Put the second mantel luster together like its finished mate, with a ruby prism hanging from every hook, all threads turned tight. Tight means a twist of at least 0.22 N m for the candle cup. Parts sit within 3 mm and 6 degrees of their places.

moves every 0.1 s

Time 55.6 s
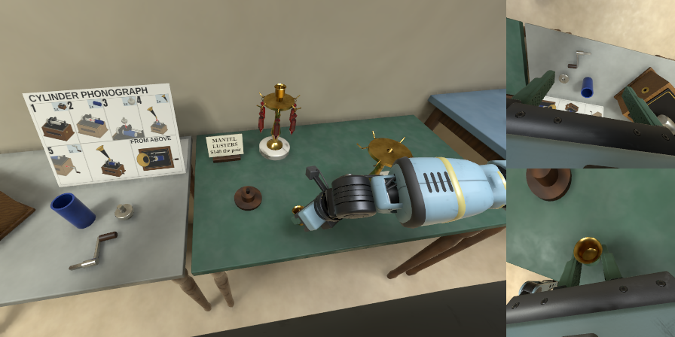C548 R535636326474591532578501563030e621558291 L387567289500600500401500484110e359535220

R499497494517499513500
R499497494515499512500
R499496495512499510500
R499497497508499507500
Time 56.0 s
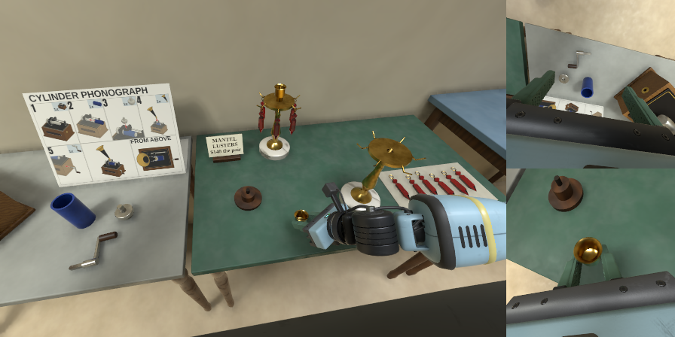C548 R535635323456573552577501564030e629564281 L387567289500600500401500484110e359535220

R499498498505499505500
R500500499503499502500
hold
hold
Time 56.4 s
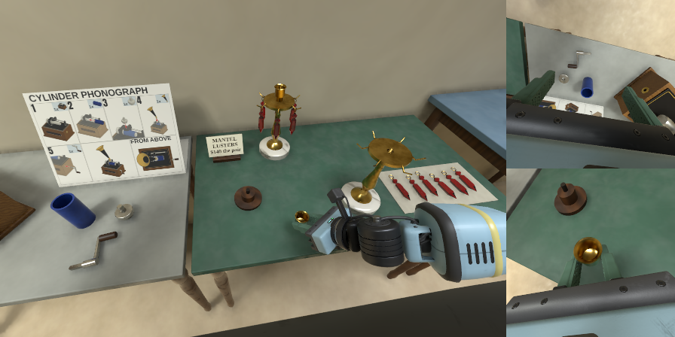C548 R534634322452569555576501565030e630566278 L387567289500600500401500484110e359535220

R500502501501501500500
R500505501502501501500
R500508501503500502500
R500511501504500502500
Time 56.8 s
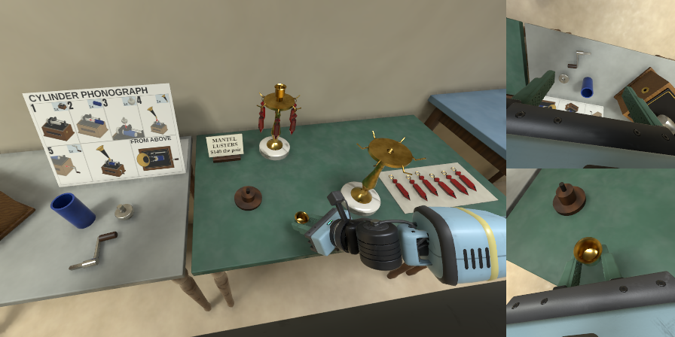C548 R534636322452566557576500565030e630568278 L387567289500600500401500484110e359535220

R500512500504500501500
R500510500
R501508500501500501500
R501506500
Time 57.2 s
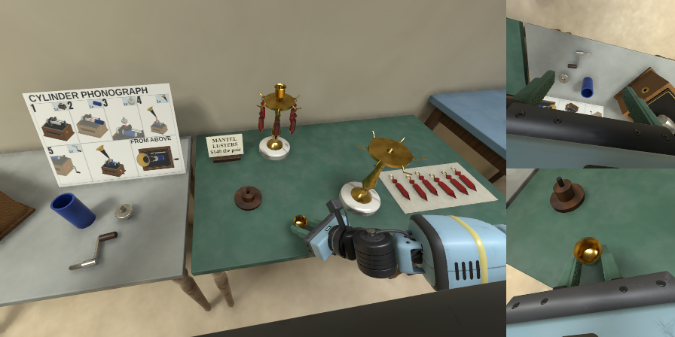C548 R534640322451564559576498565030e629572276 L387567289500600500401500484110e359535220

R500504500500500500500
R499502500
R500501500
hold
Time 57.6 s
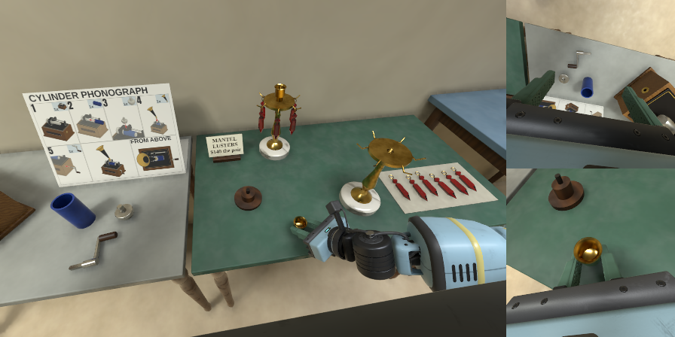C548 R534642322451563559576498565030e629572276 L387567289500600500401500484110e359535220

hold
R500500500500500500530
hold
hold
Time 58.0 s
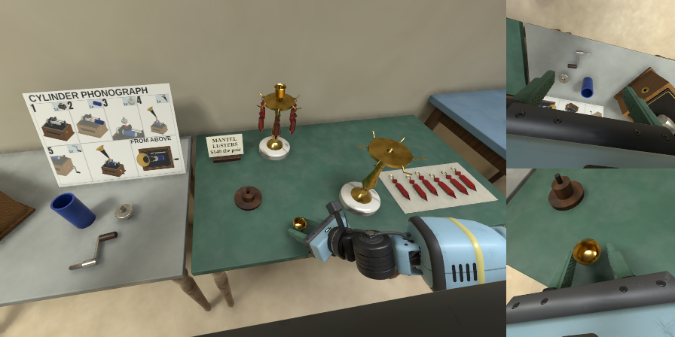C548 R534642322451563559576498565057e629572276 L387567289500600500401500484110e359535220

hold
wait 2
R500499499
R501496499
R503490497
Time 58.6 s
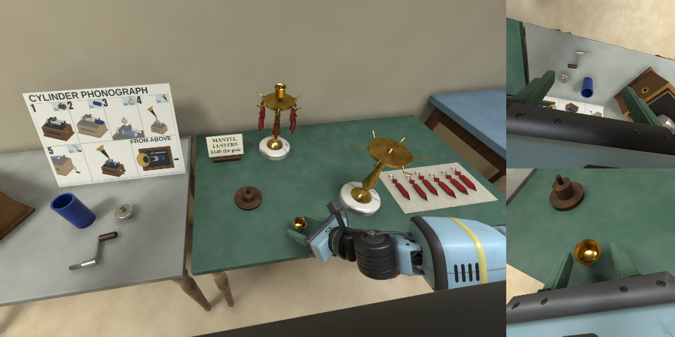C548 R535641322451563559576498565060e629572276 L387567289500600500401500484110e359535220

R504483495e506487498
R505479494500501499500
R505477495499503499500
R505480495497507499500
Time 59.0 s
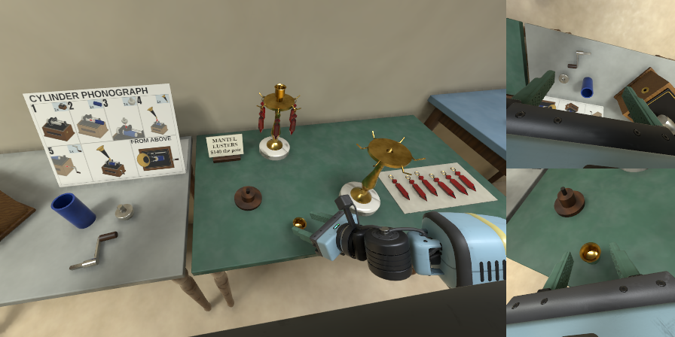C548 R537632320453565560578498562060e632567275 L387567289500600500401500484110e359535220

R505485498496511497500
R505491501494517496500
R503497502492522496500
R502500502490524496500
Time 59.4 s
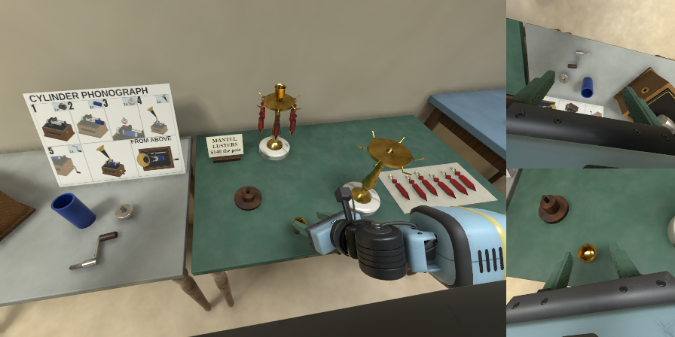C548 R539629320474573564592499538060e628568280 L387567289500600500401500484110e359535220

R502501502489525496500
R503501502489526497500
R503501502489526498500
R502500501489526499500e475506519
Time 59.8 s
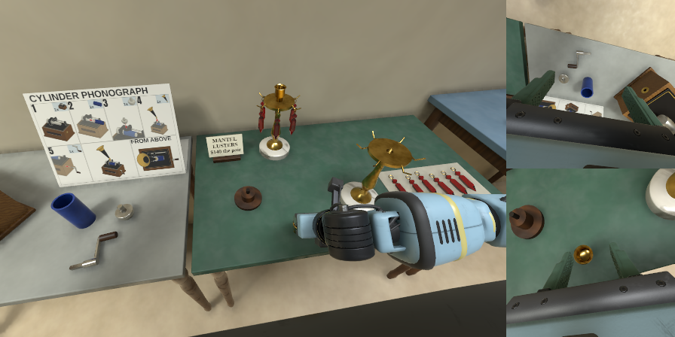C548 R540629321501583555600499500060e617573289 L387567289500600500401500484110e359535220

R501500501489526501500
R500500501489526502500
R500501500490525502500
R500500499490525503500
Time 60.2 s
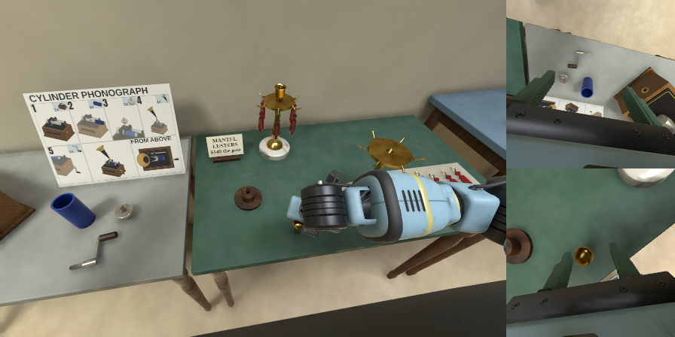C548 R540629320517591538592499462060e608575295 L387567289500600500401500484110e359535220

R499500499490526505500
R498500500491526506500
R498500500492525507500
R497499500492525508500
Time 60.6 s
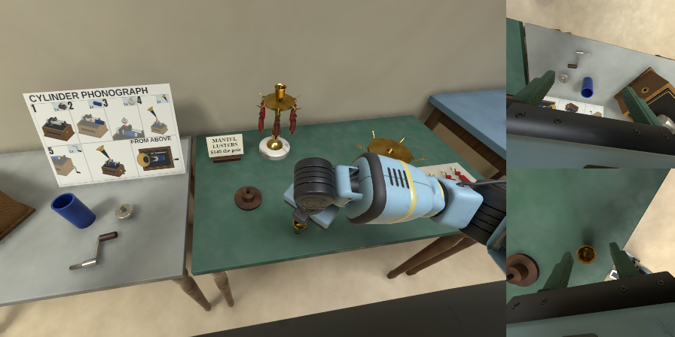C548 R539628320518597518570500429060e604578295 L387567289500600500401500484110e359535220

R496499500493526508500
R496499501494526509500
R496499501495525510500
R496499501496524509500
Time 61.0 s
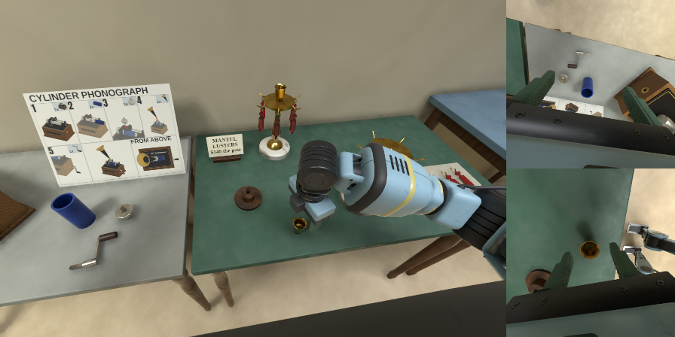C548 R537628320510599505542500409060e604581294 L387567289500600500401500484110e359535220

R496499501497521508500e505502496
R497499502498516507500
R498499502499511505500
R499500500499506503500
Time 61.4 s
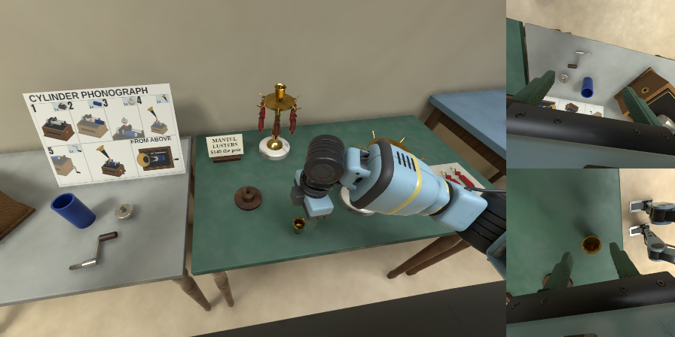C548 R536628321501600500517500401060e606582292 L387567289500600500401500484110e359535220

R500500500
hold
hold
R499506500
R498512499500500499500
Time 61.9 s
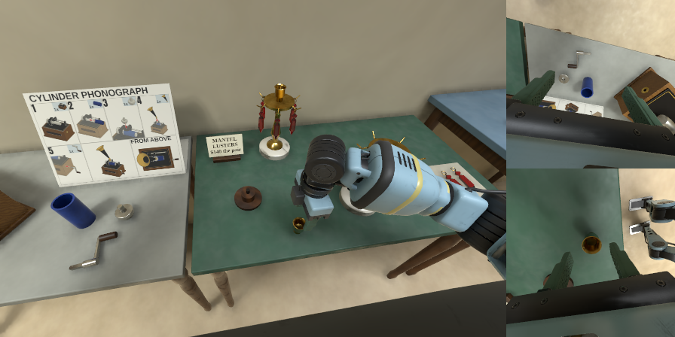C548 R536629321500600500515500401060e606583292 L387567289500600500401500484110e359535220

R498519499
R498523499500500499500
R499523499
R499519500
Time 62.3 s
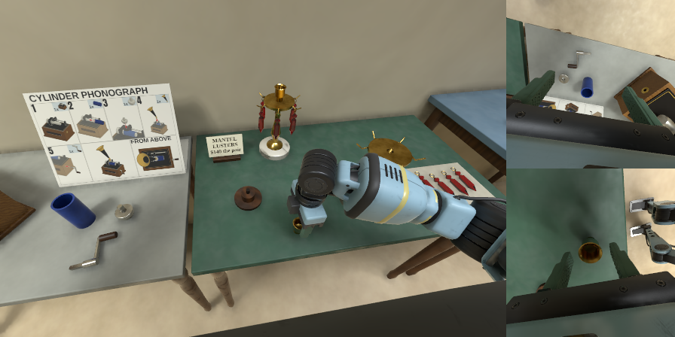C548 R535637320501600499515499401060e605586290 L387567289500600500401500484110e359535220

R500513501
R500508500
hold
R500501500
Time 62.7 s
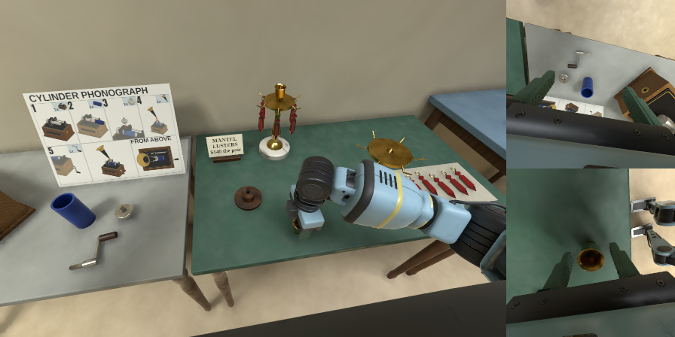C548 R535642320501600499515499401060e604588289 L387567289500600500401500484110e359535220

R500500500500500500472
hold
hold
hold
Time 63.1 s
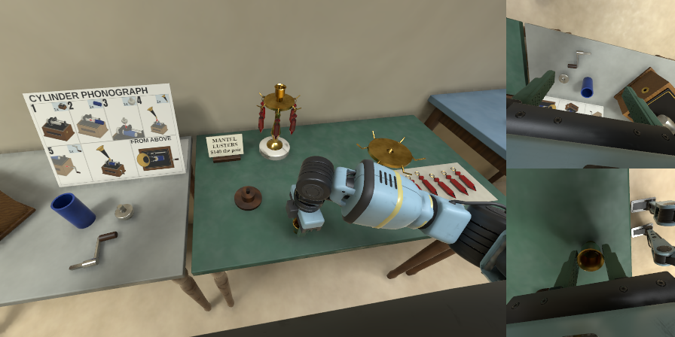C548 R535642320501600499515499401037e604588289 L387567289500600500401500484110e359535220

hold
hold
R500500500500500500495
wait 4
R500496500
R501490500
R501480501
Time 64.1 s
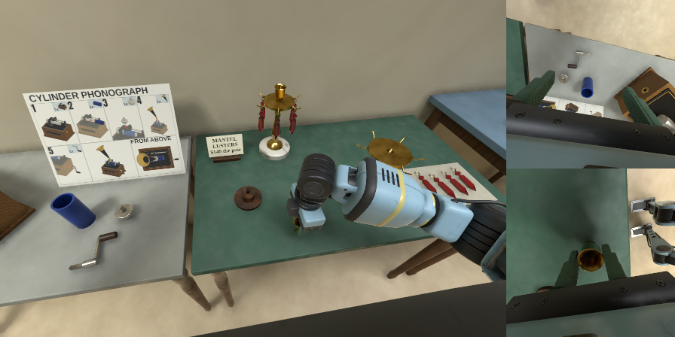C548 R535640320501600499515499401037e605587290 L387567289500600500401500484110e359535220

R503471502
R508464504500499500500
R514460507500498500500
R520457509500497500500e514475505
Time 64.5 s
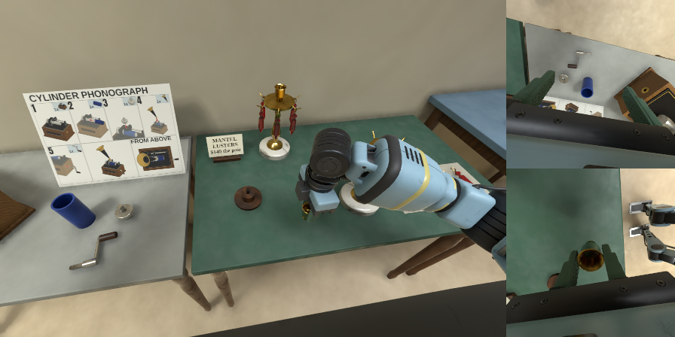C548 R539623323501600500517500402037e608581292 L387567289500600500401500484110e359535220

R522455510500497500500e518466506
R523454511500497500500e517463505
R523453511500497500500e516462502
R523453512500497500500e515460501
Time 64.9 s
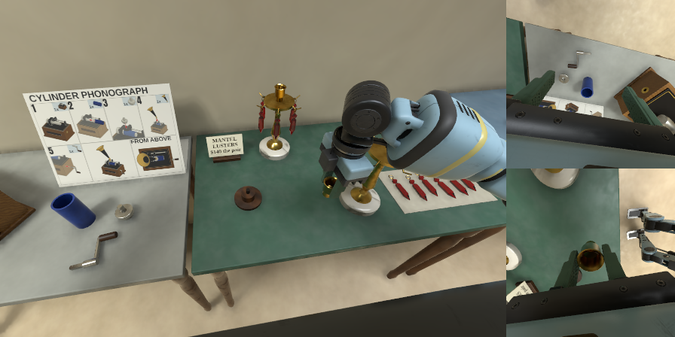C548 R549602328500600500522500402037e615566294 L387567289500600500401500484110e359535220

R524455512500497500500e514462499
R525458512500497500500e513465496
R526460513500497500500e511471495
R530468515500497500500e512476492
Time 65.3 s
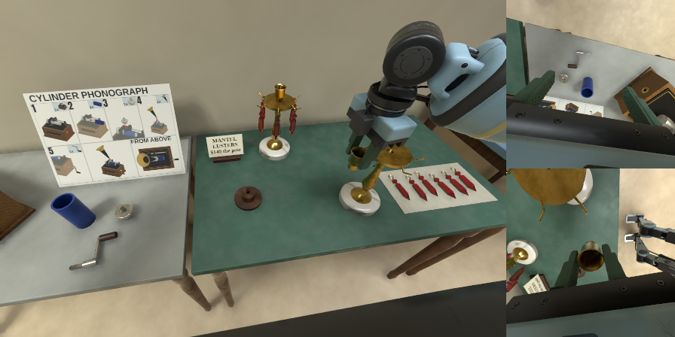C548 R561584334500600500527500404037e621550292 L387567289500600500401500484110e359534220

R535477518500497499500e512480490
R540484521501497500500e511487489
R542492522501497500500e511495489
R541498521500498500500e509498491
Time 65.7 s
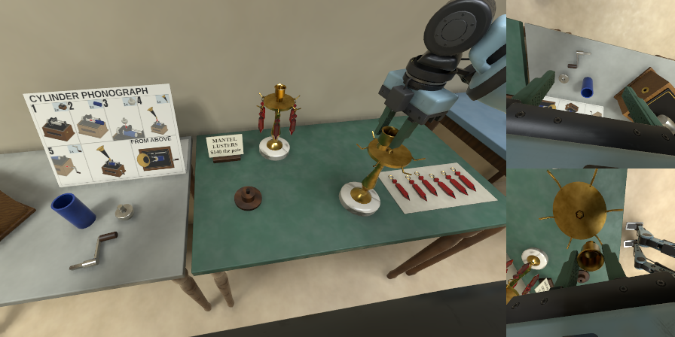C548 R578578343500600500531500405037e626544287 L387567289500600500401500484110e359534220

R535499518500498500500
R524499513
R515500508501499499500
R507500504
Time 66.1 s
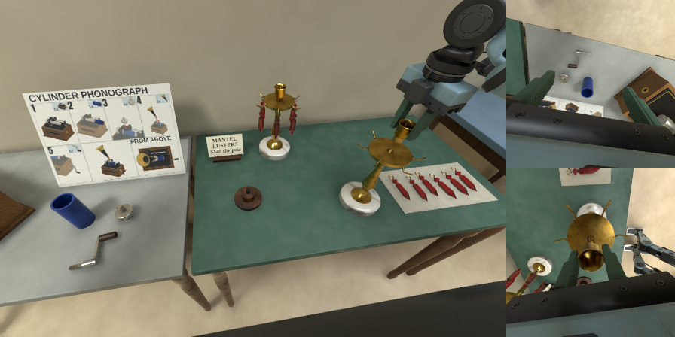C548 R588578348500600500533500406037e628544285 L387567289500600500401500484110e359535220

hold
hold
R499504499
R499509499499500500500
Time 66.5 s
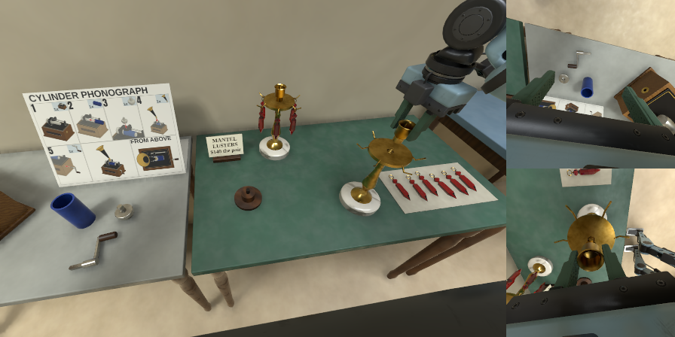C548 R588579348500600500533500406037e628544285 L387567289500600500401500484110e359535220

R499512500
R499512500
R499511499
R500508499
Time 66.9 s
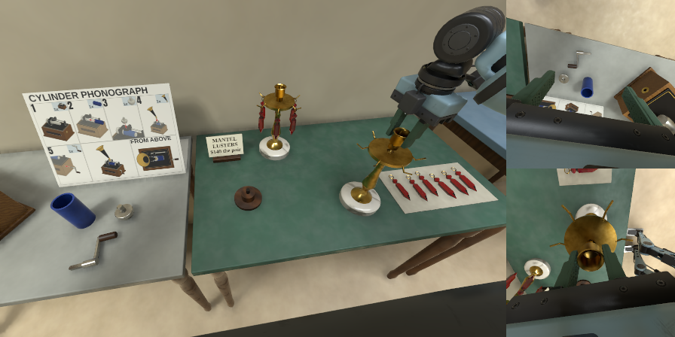C548 R588584347500600500533500406037e629546285 L387567289500600500401500484110e359535220

R500506500
R500506501
R499504500
R499503500500503500500
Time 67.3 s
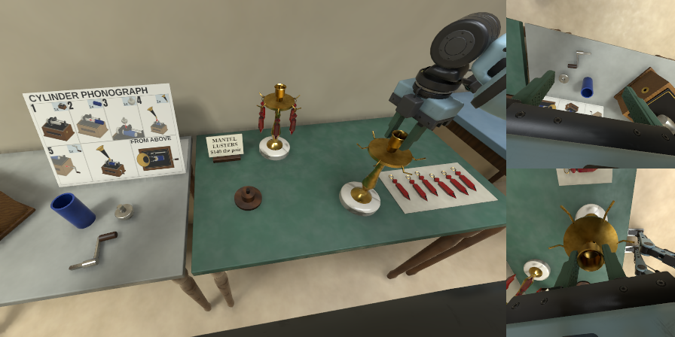C548 R588586348500600500532500405037e629547285 L387567289500600500401500484110e359535220

R499503500499516501500
R499503500499531501500
R500503500499545500500e500499500
R500503500499555500500
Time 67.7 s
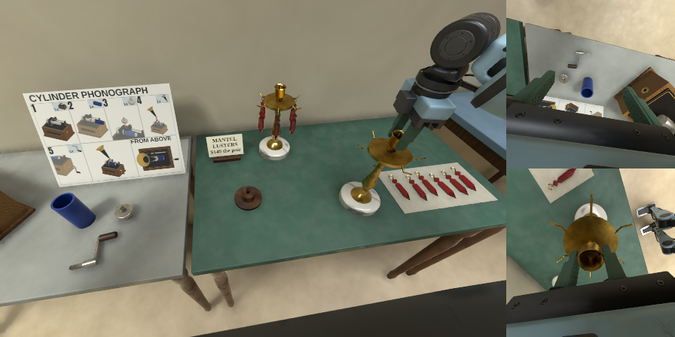C548 R588586348500600500480500402037e629547285 L387567289500600500401500484110e359535220

R499503500499558501500
R499503500499559501500
R499503500499559500500
R499503500499559500500e500499500
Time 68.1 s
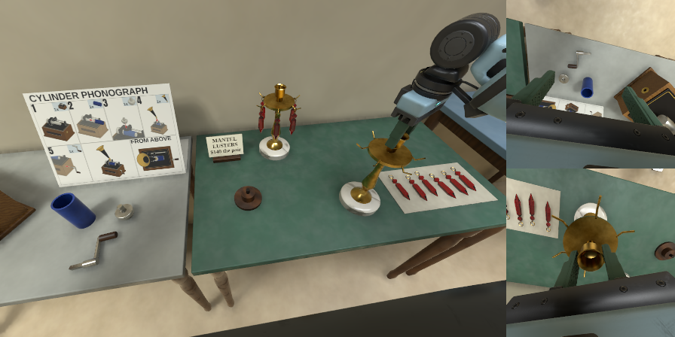C548 R588586348500600500412500453037e629548285 L387567289500600500401500484110e359535220

R499503500499558501500
R499503500500559501500
R499503500500559501500
R499503500499559501500e500500500
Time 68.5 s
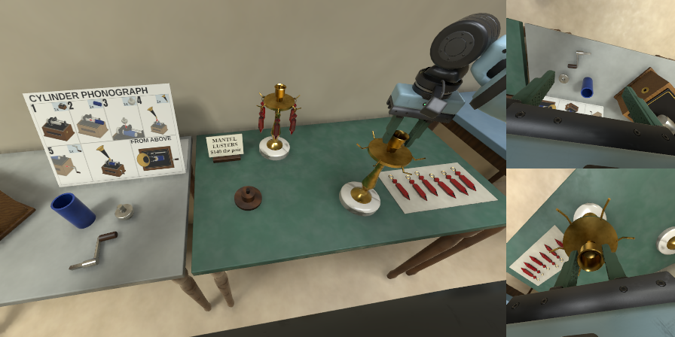C548 R588586348501600500408500539037e629548285 L387567289500600500401500484110e359535220

R499503500499559501500
R499503500500559501500
R499503500500559501500
R499503500500559501500e500500500
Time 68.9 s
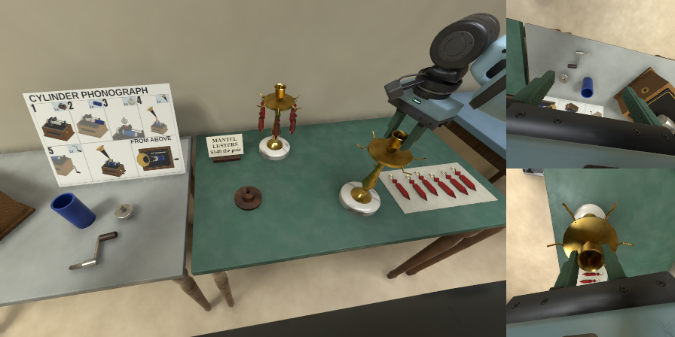C548 R588586348500600500471500596037e629548285 L387567289500600500401500484110e359535220

R499503500500559501500
R499503500500558501500
R499503500499551501500
R499503500499541500511
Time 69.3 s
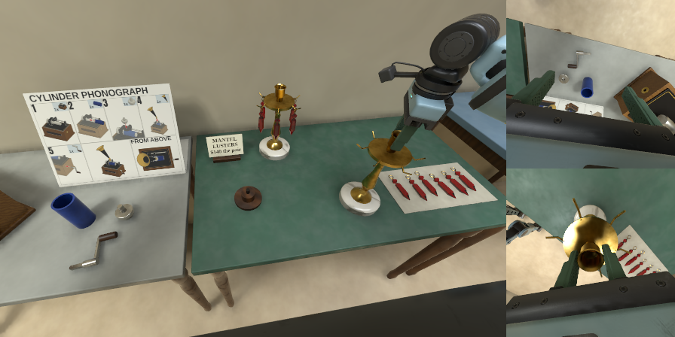C548 R588586348500600500548500588037e629548285 L387567289500600500401500484110e359535220

R499503500500523500500
R500502500500508500500
hold
R500500500500498500500
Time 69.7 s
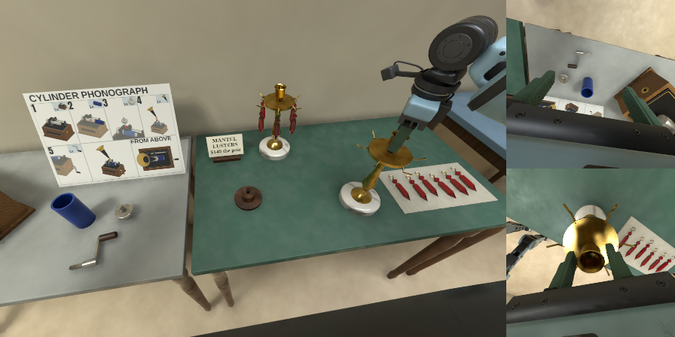C548 R588587348501600500559500580048e629549285 L387567289500600500401500484110e359535220

R500500500500485500500e501497499
R500500500500469500500
R500500500500456500500
R499500500500448500500
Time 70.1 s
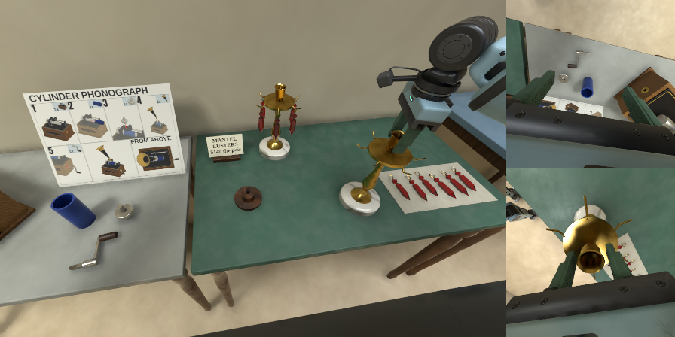C548 R588587348500600500512500599048e629548285 L387567289500600500401500484110e359535220

R500500500500445500500e500497500
R500500500500445499500
R500500500501444499500
R499501500500444500500
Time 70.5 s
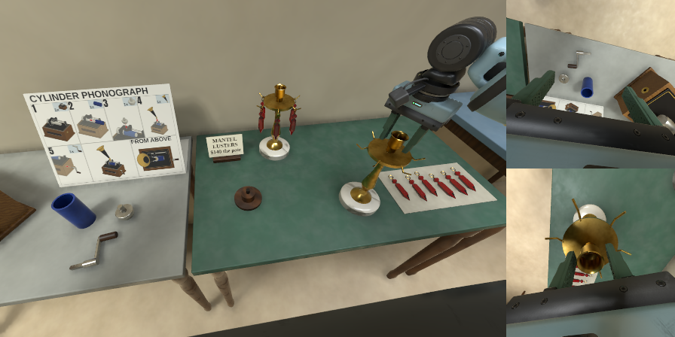C548 R588587348500600500442500581048e629548285 L387567290500600500401500484110e359535220

R500500500500445500500
R500500500500444500500e500497501
R500500500500444500500
R500499500501444499500
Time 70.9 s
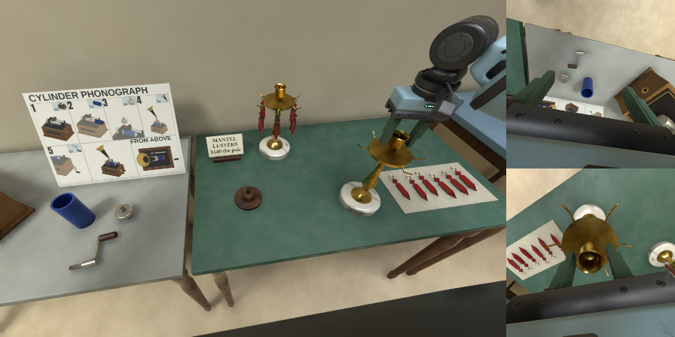C548 R588587348499600500400499500048e629547284 L387567289500600500401500484110e359535220

R500500500501444499500
R500501500500445500500
R500500500500445500500e500497500
R500500500500444499500
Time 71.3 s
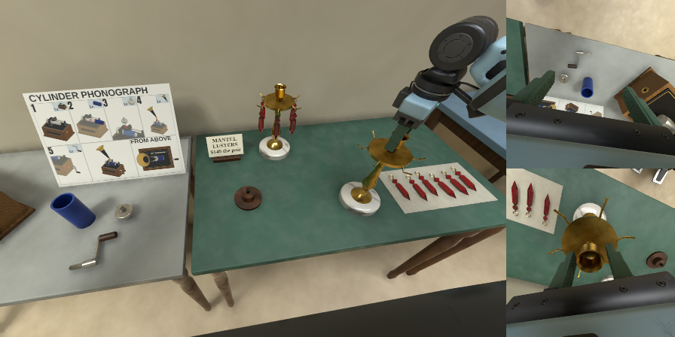C548 R588587348499600500434499425048e629548285 L387567289500600500401500484110e359535220

R500500500500444499500
R500501500500444500500
R501500500501444500500e501498499
R501500500501444500500
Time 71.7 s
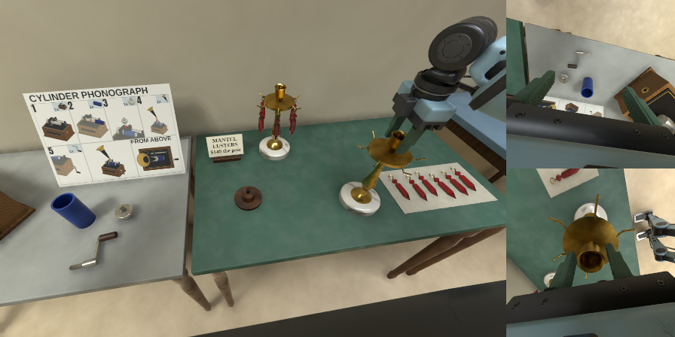C548 R588587348500600499512500401048e629547285 L387567289500600500401500484110e359535220

R500499499500445499500
R499500500500444499500
R500500500500444500500e501498499
R500500500500444500500
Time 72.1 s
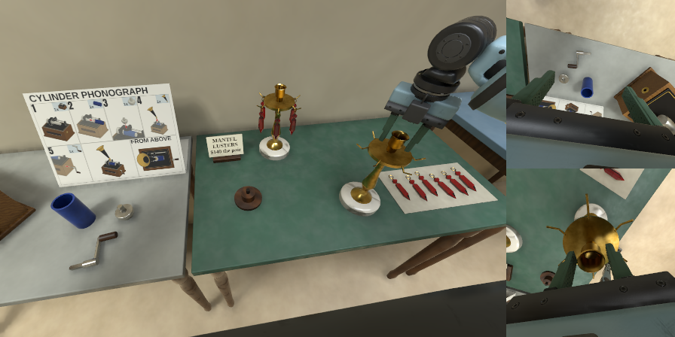C548 R588587347500600499582499443048e629547285 L387567289500600500401500484110e359534220

R500500500501444500500
R500500500501446500500
R501500500500453500500
R500500500500462500500e500497500
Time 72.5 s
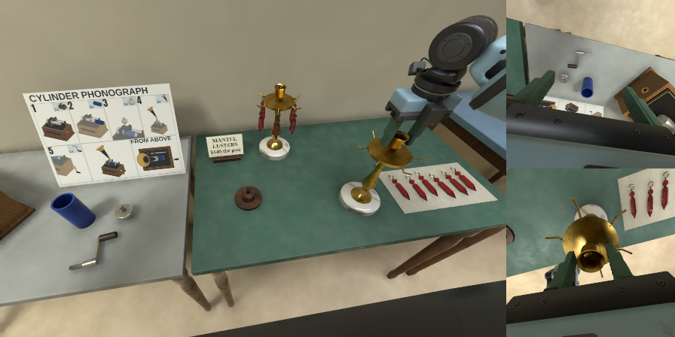C548 R588587347500600499599500515048e629547285 L387567289500600500401500484110e359535220

R500500500500478500500
R500500500
hold
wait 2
R501500501500500500485
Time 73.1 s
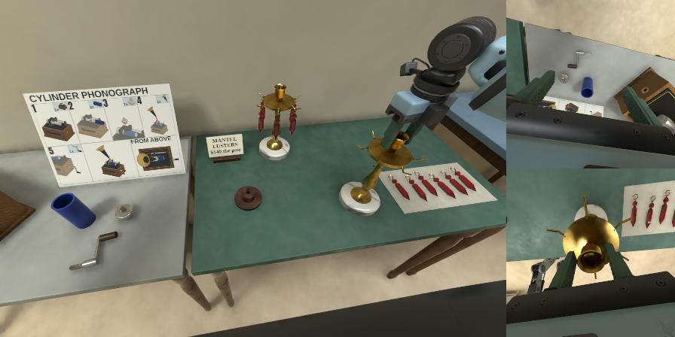C548 R588587348500600499596500528048e629547285 L387567289500600500401500484110e359535220

hold
hold
hold
hold
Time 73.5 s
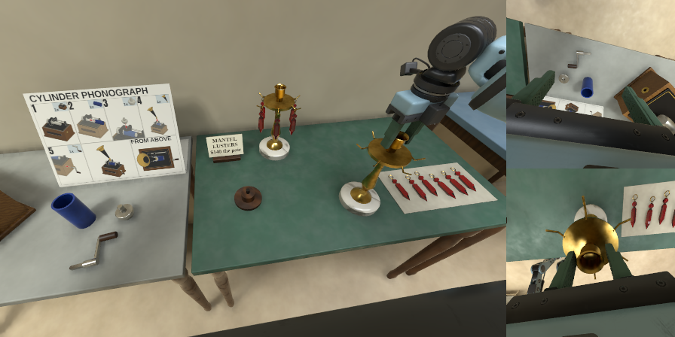C548 R588587348500600499596500528047e629547285 L387567289500600500401500484110e359535220

hold
hold
hold
R501500500500503500500
R501500500500515500500
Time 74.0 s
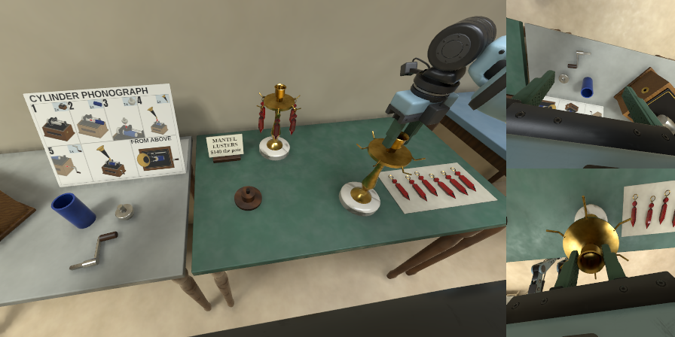C548 R588587348500600499597500526037e629547285 L387567289500600500401500484110e359535220

R500500500500530500500
R500500500500543500500
R500500500500552500500
R500500500500555500500e501498499
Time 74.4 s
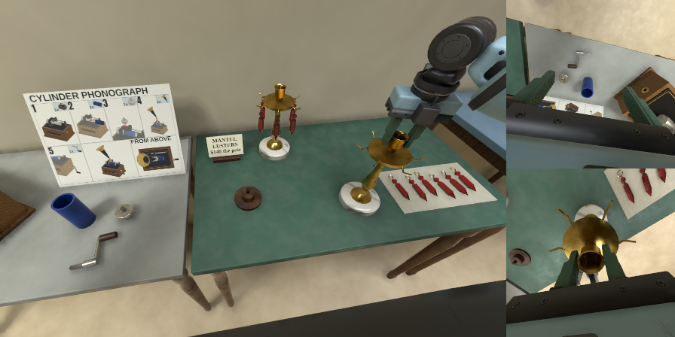C548 R588587348500600499597500477037e629548285 L387567289500600500401500484110e359535220

R500500500500555500500
R500500500499556500500
R500500500499556500500
R500500500500556500500
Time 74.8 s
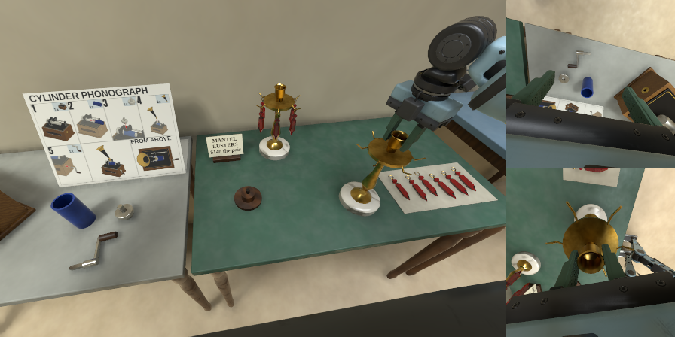C548 R588587348500600499538499407037e629547285 L387567289500600500401500484110e359535220

R500500500500556500500e501498499
R500500500500556500500
R500500500500556500500
R499500500499556500500
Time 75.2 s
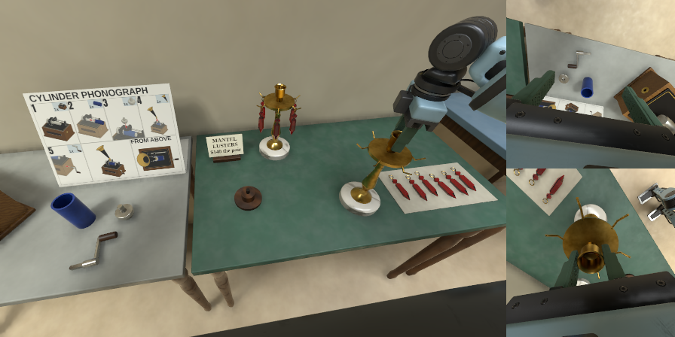C548 R588587348501600499465499406037e629547285 L387567289500600500401500484110e359535220

R499500501499556500500
R500500501500556500500e500498500
R500500501500556500500
R500500500500556501500
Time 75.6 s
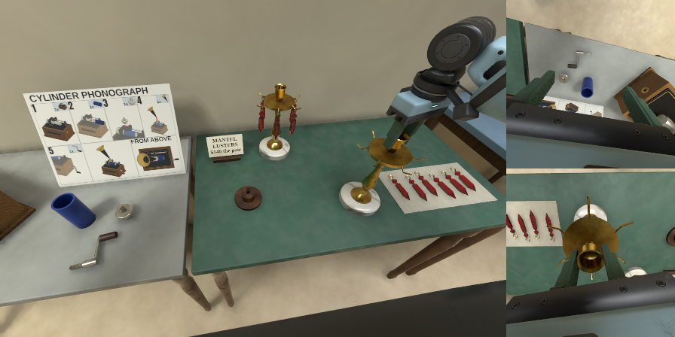C548 R588587348500600499403500474036e629548285 L387567289500600500401500484110e359535220

R500500500500556501500
R500500500500556500500
R500500500500556500500e501499499
R500500500500556500500
